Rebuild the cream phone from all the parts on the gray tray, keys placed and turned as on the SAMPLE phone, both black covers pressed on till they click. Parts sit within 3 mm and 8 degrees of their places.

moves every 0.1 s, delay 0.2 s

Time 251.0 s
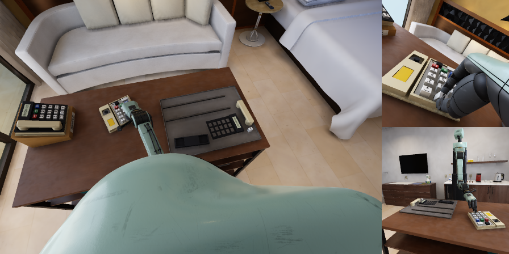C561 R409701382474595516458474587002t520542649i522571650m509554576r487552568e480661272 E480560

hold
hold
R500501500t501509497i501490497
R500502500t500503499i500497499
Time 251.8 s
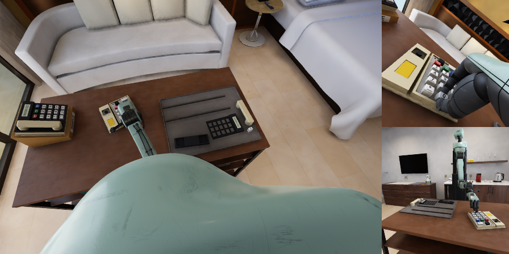C561 R408702382487597519456477587003t520541648i521573650m509554576r487552568e477660273 E480560

R500497500t501496500i500502499
R500493500t500491500i499507500m500500502r500499503
R500487501t500490500i499510500m500500505r500497507
R501482501i498507500m500500507r500497508
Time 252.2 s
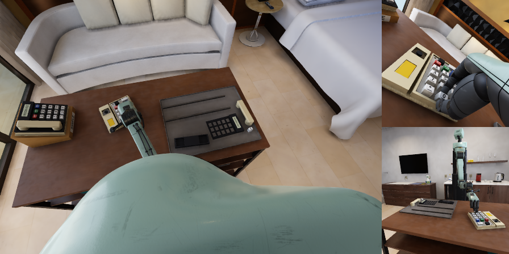C561 R408701382487597518456478587006t520539648i522574649m509554576r487552568e477660273 E480560

R502479500i499503500m499500507r500498507
R506480500t500499500m499500507r500500505
R521484500m499501504
R537490499500501499500m500500503r500500502
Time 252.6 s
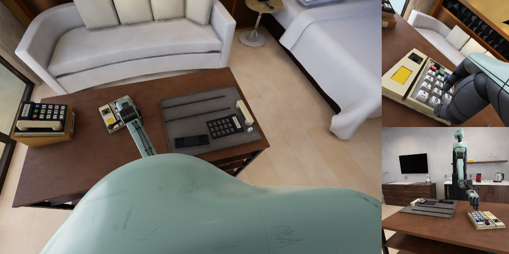C561 R409694382487597518456478587020t520530648i520583650m508553583r487548576e476660274 E480560

R550495498499501498500m500500502
R557499498499501498500
R559501496499501498500m500500502
R560501495499501497500
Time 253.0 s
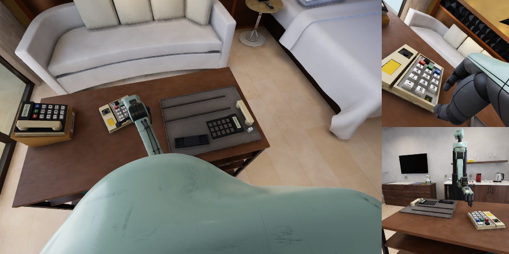C561 R424689381489598518456478587020t520529648i520583650m508553587r487548579e482661271 E480560

R560500494499502497500
R560500493499502497500m500500501
R560501492499501496500
R560501492499502496500
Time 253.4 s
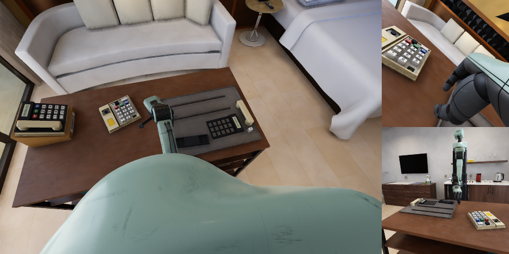C561 R450689379492598518457480588020t520529648i520583650m508553589r487548579e489664263 E480560

R560501492499502497500
R560500492498502497500
R560501492498502496500
R560501492499502496500
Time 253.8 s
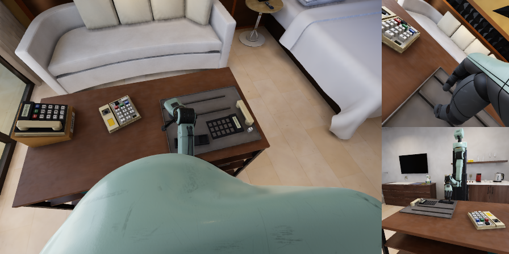C561 R477689375496598517458483589020t520529648i520583650m508553590r487548579e493664258 E480560

R560501492499502496500
R560500493498502496500
R561500494498502496500
R561501495498502496500
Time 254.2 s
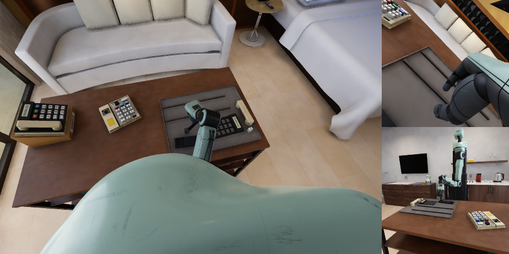C561 R504689370501599516460486591020t520529648i520583650m508553590r487548579e497664258 E480560

R560501495498502496500
R561500495499502496500
R561500494499502496500
R560500495498502497500
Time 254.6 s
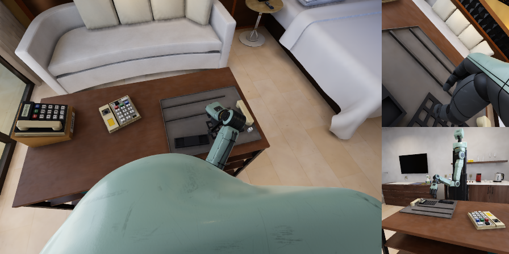C561 R531689367506599514462489592020t520529648i520583650m508553590r487548579e503663263 E480560

R560500495498502497500
R559500494499502497500
R554500494499501497500
R548501494499501497500
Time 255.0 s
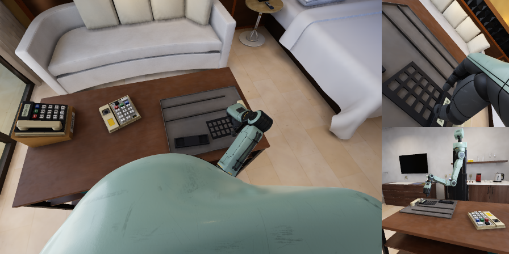C561 R558689364510599512464492593020t520529648i520583650m508553590r487548579e514660269 E480560

R537507495499501497500
R526513497
R514515498
R504514499500501499500
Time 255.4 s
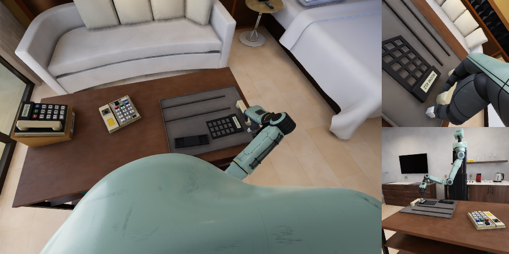C561 R579691361513599511465495593020t520529648i520583650m508553590r487548579e524656273 E480560

R500508500
hold
R500500500
hold
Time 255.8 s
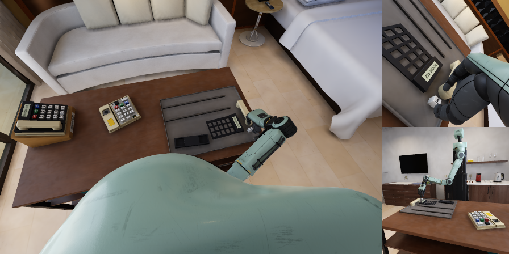C561 R583696360514598510465495594020t520529648i520583650m508553590r487548579e526656273 E480560

R500502500t500501500
R501509501t499504500i500496500
R502516502t500508500i501492500
R503516502t500510500i501489500
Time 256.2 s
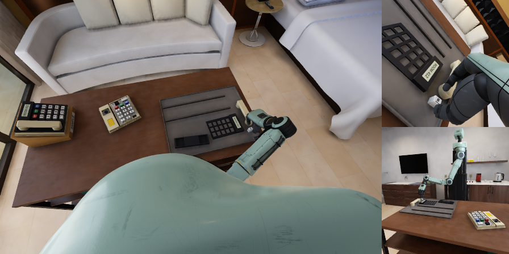C561 R583697360515598510466495594019t520530648i520583650m508553590r487548579e526656273 E480560

R502512502t500501500i500497500
R501506501t500503499i500496499m500500499r500500499
Rt500499500i500499500m500499500r500500501
Rt500503500i500497500
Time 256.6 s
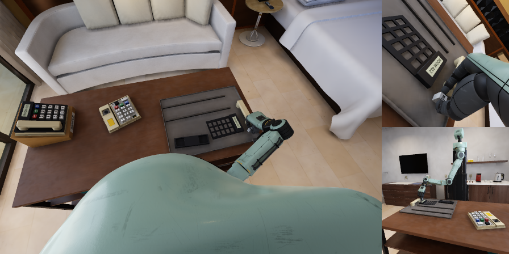C561 R584704361514598510465495594008t520537648i521575650m508553590r487548579e526656273 E480560

Rt500502501i500498501r500500501
Rt500503500i500497500
Ri500499500m500501500
Rt500504499i501496499m500501499r500500499
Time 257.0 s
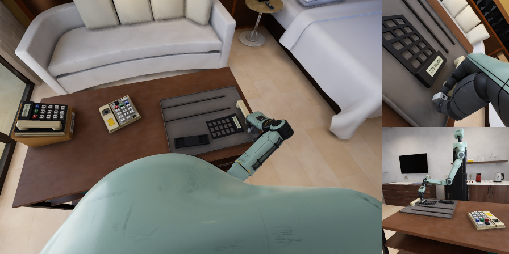C561 R585704361515598510466495594005t520539649i521572650m508552590r487548580e526656273 E480560

Rt501509497i502491497m500500496r500500496
R500498500t501511497i502488496
R500495500t501511497m500500496r500500496
R499487500t501511497i501488496m500500496r500500496
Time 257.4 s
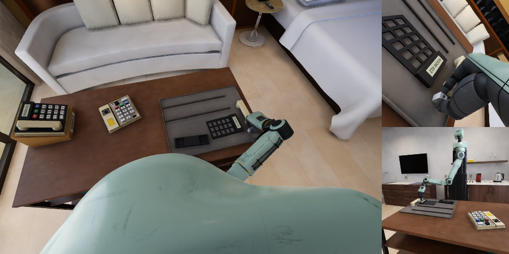C561 R584704361515598510466495594002t520540648i522571650m508552587r487548578e526656273 E480560

R498479500m500500496
R490470502500499500500m500500496r500500497
R479466504500499501500t501512497m500500496r500501497
R463471506500499502500
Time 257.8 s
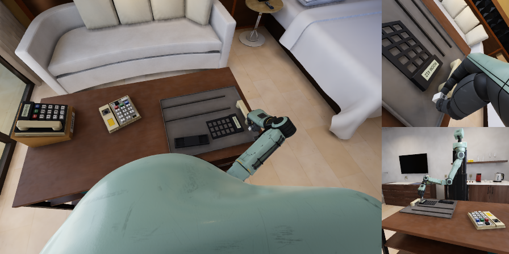C561 R584696361515598511465495594002t520540648i521570650m508552582r487548573e526655273 E480560

R449480507501499503500m500500497r500501497
R441490508501498503500m500500497r500501497
R439497508501498504500
R439500507502498504500m500501498r500502499
